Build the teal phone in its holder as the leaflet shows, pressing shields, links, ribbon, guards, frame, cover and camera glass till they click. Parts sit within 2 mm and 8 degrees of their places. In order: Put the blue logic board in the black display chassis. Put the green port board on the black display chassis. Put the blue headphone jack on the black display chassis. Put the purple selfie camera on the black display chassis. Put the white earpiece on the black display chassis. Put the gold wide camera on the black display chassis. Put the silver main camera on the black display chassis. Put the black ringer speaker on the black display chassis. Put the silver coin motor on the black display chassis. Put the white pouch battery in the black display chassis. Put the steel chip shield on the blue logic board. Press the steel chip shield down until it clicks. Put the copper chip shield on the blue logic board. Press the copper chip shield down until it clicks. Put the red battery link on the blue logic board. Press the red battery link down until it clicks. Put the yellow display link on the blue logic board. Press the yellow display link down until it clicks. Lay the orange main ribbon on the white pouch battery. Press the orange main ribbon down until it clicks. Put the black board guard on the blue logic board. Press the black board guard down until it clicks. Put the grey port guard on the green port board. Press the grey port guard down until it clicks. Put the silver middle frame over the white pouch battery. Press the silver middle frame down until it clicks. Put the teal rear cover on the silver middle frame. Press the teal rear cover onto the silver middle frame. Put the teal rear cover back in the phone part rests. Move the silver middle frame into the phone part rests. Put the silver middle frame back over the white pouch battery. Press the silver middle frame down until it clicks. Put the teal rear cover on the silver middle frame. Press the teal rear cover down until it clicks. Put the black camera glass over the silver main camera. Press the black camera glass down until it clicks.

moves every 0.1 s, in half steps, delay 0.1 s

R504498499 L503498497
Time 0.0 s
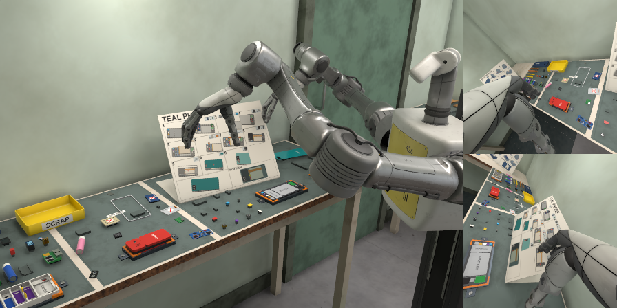C521 R549616636500600500400500490104t509490633i525612635m507613635r489613631e622604699 L492594513500600500600500510104t509510633i525388635m506387635r489387631e558578443

R502496499 L503496497
R501490498e500490500 L503490497e499494502
R501482498e500480500 L502482499e499486502
R503472497e500472500 L502474499e499476502
R504466499e500466500 L504466499e499470502
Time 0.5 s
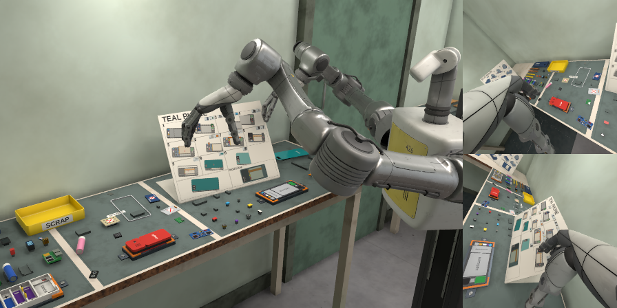C521 R549614636500600500400500490104t509490633i525612635m507613635r489613631e622601699 L491592513500600500600500510104t509510633i525388635m506387635r489387631e558575443

R504458499e498460501 L503458497e499464502
R504452499e498454499 L503452497e497460503
R501444498e498446499 L501446498e497454505
R501450498e498450501 L501450498e499456502
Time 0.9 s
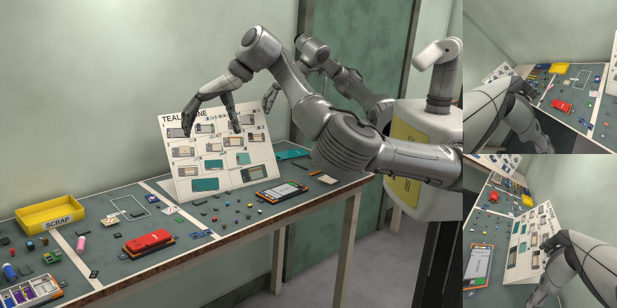C521 R549605636500600500400500490104t509490633i525612635m507613635r489613631e622592698 L492583513500600500600500510104t509510633i525388635m506387635r489387631e558566444

R503454497e500454500 L504454499e499456502
R504456499e500456500 L504458499e498458501
R502452499e500452500 L503454497e499456502
R502454499e500454500 L503456497e499458502
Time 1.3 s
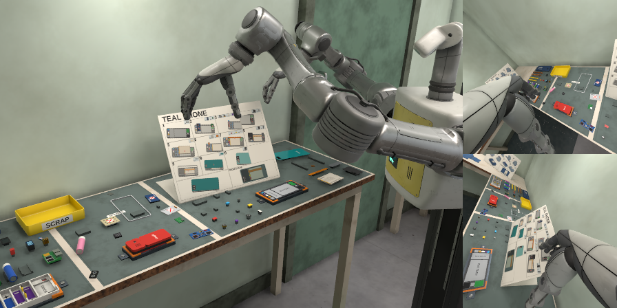C521 R549595636500600500400500490104t509490633i525612635m507613635r489613631e622583698 L492573513500600500600500510104t509510633i525388635m506387635r489387631e558557443

R503456497e500454500 L503454497e499460502
R503458497e500456500 L502456499e497462503
R503454497e500454500 L502454499e497458503
R504452499e500452500 L503454497e499456502
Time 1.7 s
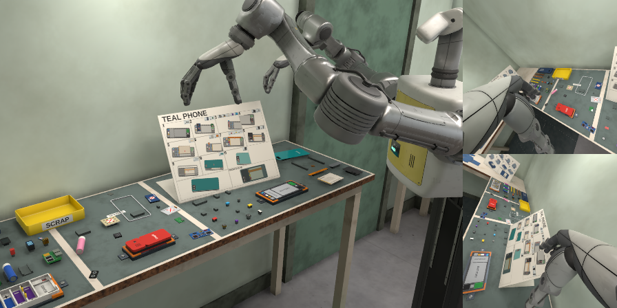C521 R549586636500600500400500490104t509490633i525612635m507613635r489613631e622574698 L492564513500600500600500510104t509510633i525388635m506387635r489387631e558548444

R504454499e500454500 L503454497e499458502
R503456497e498456501 L503456497e499460502
R501458498e498456501 L504458499e499460502
R501458498e500456500 L503458497e499460502
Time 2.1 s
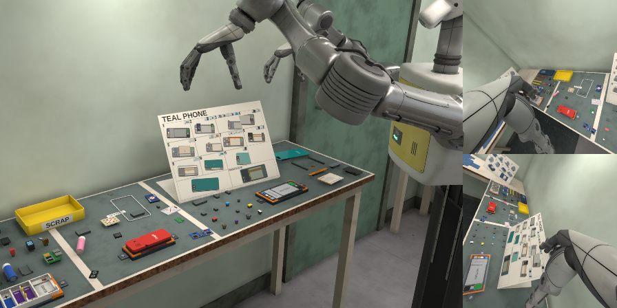C521 R549577636500600500400500490104t509490633i525612635m507613635r489613631e622565698 L492555513500600500600500510104t509510633i525388635m506387635r489387631e558539444

R504456499e500458500 L503458497e499462502
R504460499e500460500 L503460497e499464502
R503460497e500460500 L504460499e497464503
R503460497e500458500 L504460499e497462503
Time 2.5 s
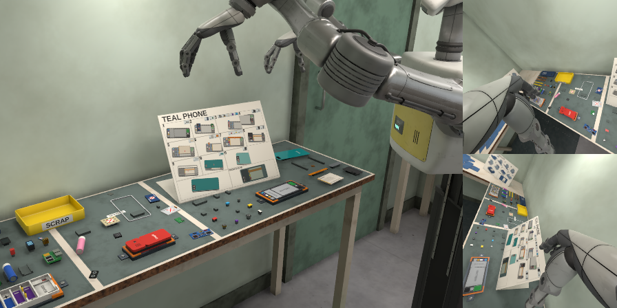C521 R549569636500600500400500490104t509490633i525612635m507613635r489613631e622557698 L492547513500600500600500510104t509510633i525388635m506387635r489387631e558531444

R503456497e498454501 L501456498e499460502
R504456499e500456500 L503458497e499460502
R504458499e500458500 L503458497e499462502
R504460499e500460500 L503462497e499464502
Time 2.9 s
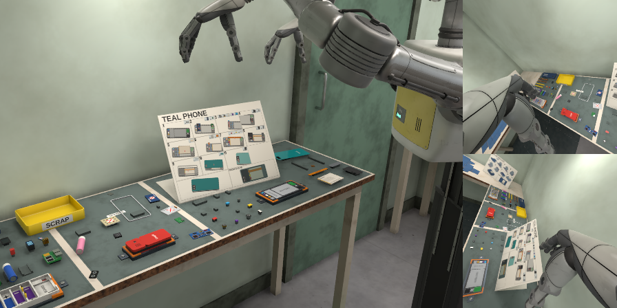C521 R549561636500600500400500490104t509490633i525612635m507613635r489613631e622549698 L492539513500600500600500510104t509510633i525388635m506387635r489387631e558523444

R501462498e498460501 L503462497e497466503
R501456498e498456499 L504458499e497460503
R503456497e500454500 L504456499e497458503
R504452499e500452500 L503452497e499456502
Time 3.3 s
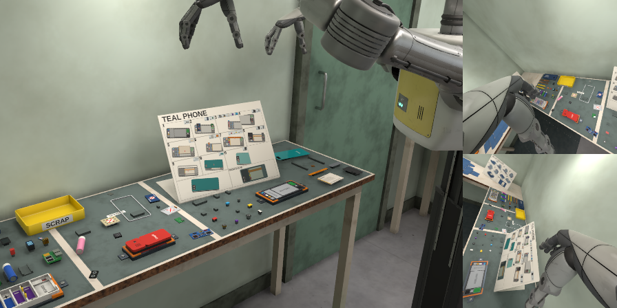C521 R549551636500600500400500490104t509490633i525612635m507613635r489613631e622540698 L491529513500600500600500510104t509510633i525388635m506387635r489387631e558514443

R504454499e500454500 L503454497e499458502
R503456497e500454500 L503456497e499460502
R503458497e500456500 L503460497e497462503
R503458497e500456500 L503460497e497462503
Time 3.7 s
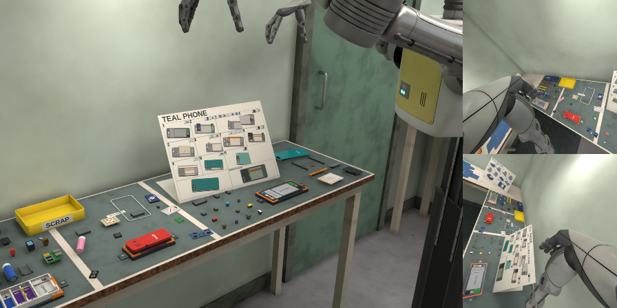C521 R549544636500600500400500490104t509490633i525612635m507613635r489613631e622531698 L492522513500600500600500510104t509510633i525388635m506387635r489387631e558506443

R503462497e500460500 L504462499e498462501
R504468499e500464500 L504468499e498466501
R504476499e500472500 L503476497e498474501
R503484497 L503484497
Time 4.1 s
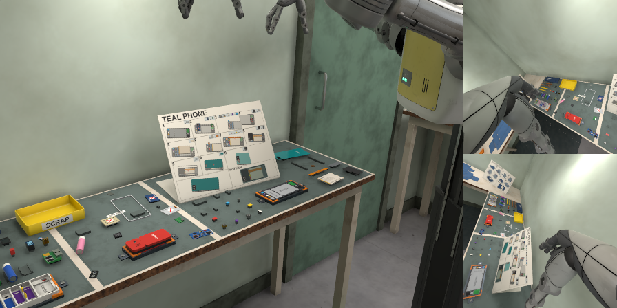C521 R549537636500600500400500490104t509490633i525612635m507613635r489613631e622525699 L492515513500600500600500510104t509510633i525388635m506387635r489387631e558498443

R503492497
hold
hold
hold
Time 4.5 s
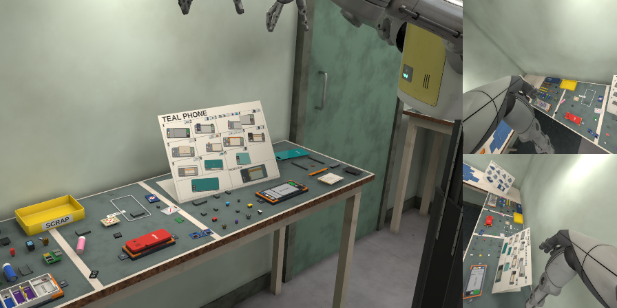C521 R549536636500600500400500490104t509490633i525612635m507613635r489613631e622524699 L491514513500600500600500510104t509510633i525388635m506387635r489387631e558498443

hold
B501502497
B504505490
B508511479
B512517469
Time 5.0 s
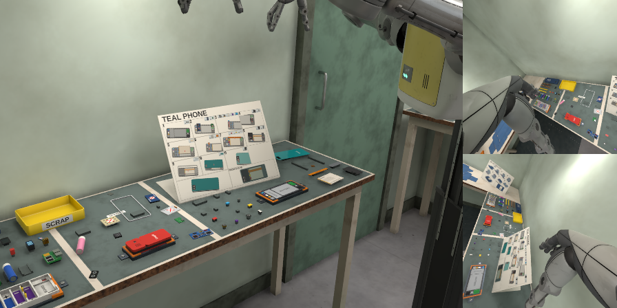C521 R551536637500600500400500493104t509490633i525612635m507613635r489613631e625524697 L490513516500600500600500507104t509510633i525388635m506387635r489387631e554498444

B517523459
B521527449
B524531440
B527535433
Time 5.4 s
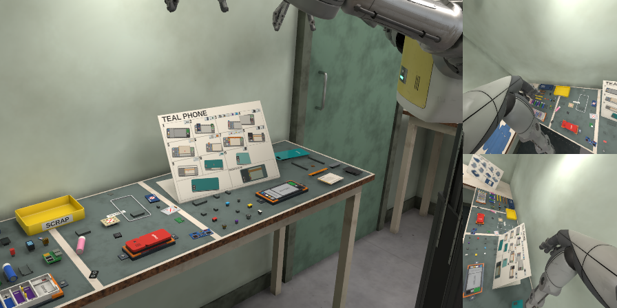C521 R557536639500600500400500507104t509490633i525612635m507613635r489613631e639524689 L479514528500600500600500493104t509510633i525388635m506387635r489387631e533498448

B530539427
B533541422
B534542419
B535543416
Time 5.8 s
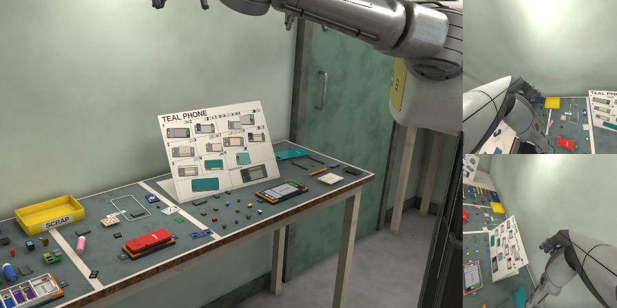C521 R568536642500600500404500528104t509490633i525612635m507613635r489613631e659524672 L468513550500600500596500471104t509510633i525388635m506387635r489387631e503498460

B535544415
B535544415
B534543418
B533541422
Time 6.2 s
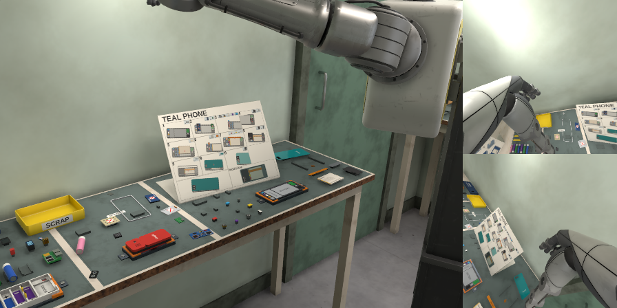C521 R579536642500600500414500551104t509490633i525612635m507613635r489613631e676524649 L461514576500600500586500449104t509510633i525388635m506387635r489387631e474498481

B531539426
B528535433
B524532439
B521527448
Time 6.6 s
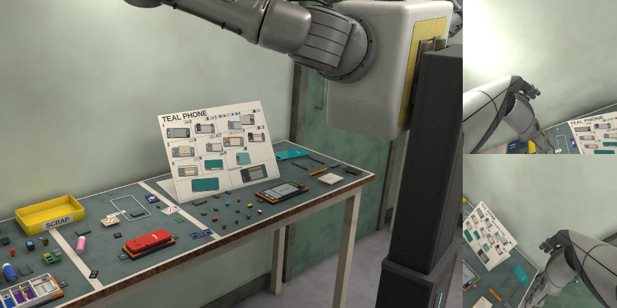C521 R589536639500600500425500567104t509490633i525612635m507613635r489613631e685524628 L460514599500600500575500433104t509510633i525388635m506387635r489387631e454498503

B517523457
B513518466
B509512477
B505506488
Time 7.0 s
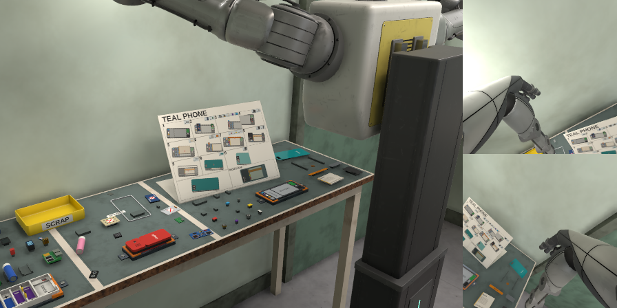C521 R594536637500600500433500574104t509490633i525612635m507613635r489613631e688525617 L461514611500600500567500426104t509510633i525388635m506387635r489387631e445498515

hold
hold
hold
hold
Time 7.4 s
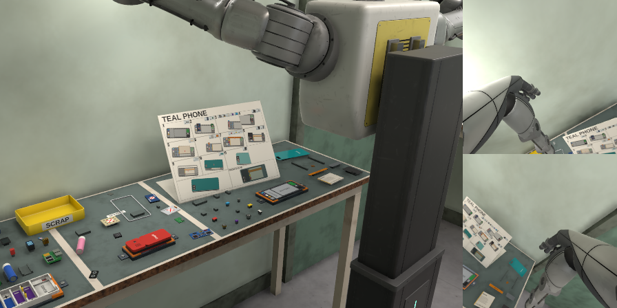C521 R595536638500600500433500574104t509490633i525612635m507613635r489613631e689524616 L462513611500600500567500426104t509510633i525388635m506387635r489387631e445498516

hold
hold
hold
hold
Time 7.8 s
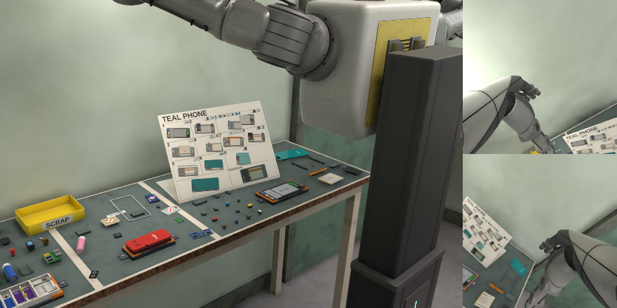C521 R594536638500600500433500574104t509490633i525612635m507613635r489613631e688524616 L461514611500600500567500426104t509510633i525388635m506387635r489387631e445498516

hold
L501498496
R498498494498500501500
R492502494495504504500
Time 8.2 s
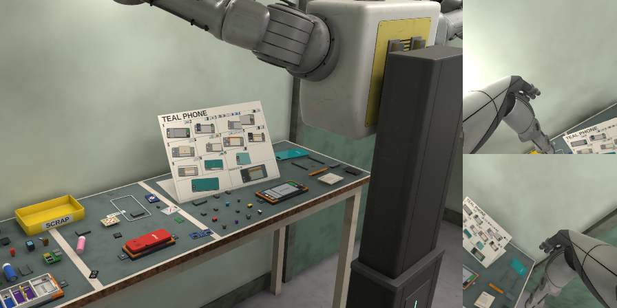C521 R594536637500600499433501574104t509490633i525612635m507613635r489613631e688524616 L462514611500600500567500426104t509510633i525388635m506387635r489387631e445498516

R487506491492506507500
R481510487486510510500
R476512484481514514500
R469514482474518518500
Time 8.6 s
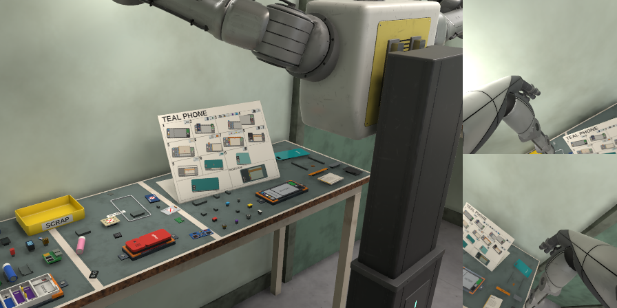C521 R590538636493599490438503579104t509490633i525612635m507613635r489613631e688524616 L461514611500600500567500426104t509510633i525388635m506387635r489387631e445498516

R464516479469522522500
R459518477463526524500
R454518474458532525500
R453518475450536528500e496498501
